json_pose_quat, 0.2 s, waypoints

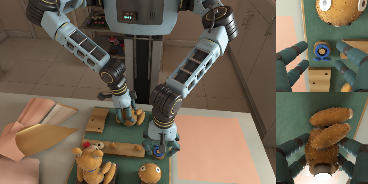R 437 -6 58, -3 21 -98, -100 -2 3, 34, tips 19 -25 129, 19 25 130, -19 26 130, -19 -25 130. L 588 121 78, 0 0 -100, 0 -100 0, 46, tips 19 31 131, 19 -31 131, -19 -31 131, -19 31 131. Base. Camera 991 93 676, -75 -8 -66, -11 99 0
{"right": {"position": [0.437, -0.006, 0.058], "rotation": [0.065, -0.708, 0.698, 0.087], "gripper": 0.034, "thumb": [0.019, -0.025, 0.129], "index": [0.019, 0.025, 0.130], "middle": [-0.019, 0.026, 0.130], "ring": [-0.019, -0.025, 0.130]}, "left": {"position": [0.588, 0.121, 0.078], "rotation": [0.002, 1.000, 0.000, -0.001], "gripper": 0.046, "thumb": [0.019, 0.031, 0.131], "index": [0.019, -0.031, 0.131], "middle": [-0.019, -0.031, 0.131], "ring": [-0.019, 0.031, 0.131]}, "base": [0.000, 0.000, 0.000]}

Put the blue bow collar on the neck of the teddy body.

{"right": {"rotation": [0.064, -0.708, 0.698, 0.087], "gripper": 0.020, "thumb": [0.019, -0.019, 0.128], "index": [0.019, 0.015, 0.128], "middle": [-0.019, 0.016, 0.128], "ring": [-0.019, -0.016, 0.128]}, "left": {"position": [0.590, 0.119, 0.053], "rotation": [0.002, 1.000, 0.000, 0.000], "index": [0.019, -0.032, 0.130], "middle": [-0.019, -0.032, 0.130], "ring": [-0.019, 0.031, 0.130]}}
